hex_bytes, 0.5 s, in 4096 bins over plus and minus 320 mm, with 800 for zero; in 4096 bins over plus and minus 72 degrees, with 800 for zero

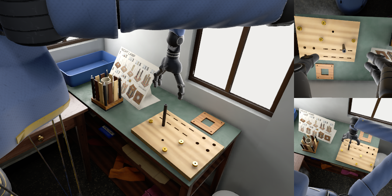R 136 570 928, -1 100 1, -69 -2 72, 130, tips 0 -78 177, 15 75 178, -15 74 178. Camera 1611, 3 56 83, 100 -5 0

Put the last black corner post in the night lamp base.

7FA8138E17D37F795360B80084A803800783803800784802
